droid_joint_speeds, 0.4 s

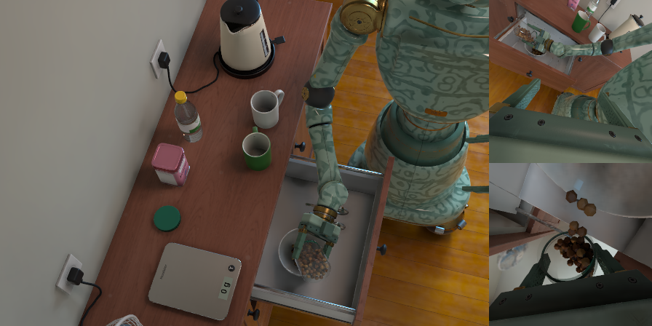R joints 21 20 -35 71 -71 -36 81, 608 -253 159, 98 -10 -16, -3 76 -65, 81. L joints 55 54 -46 131 -100 78 -35, 359 89 437, -9 -77 -63, -96 -11 27, 110. Torso joints 298. Camera 1108 -139 1808, -41 -20 -89, -28 96 -9

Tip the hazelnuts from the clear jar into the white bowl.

[-0.04, 0.04, 0.03, 0.02, -0.20, 0.02, 0.59, 0.29, 0.00, 0.00, 0.00, 0.00, 0.00, 0.00, 0.00, 0.00, 0.000]
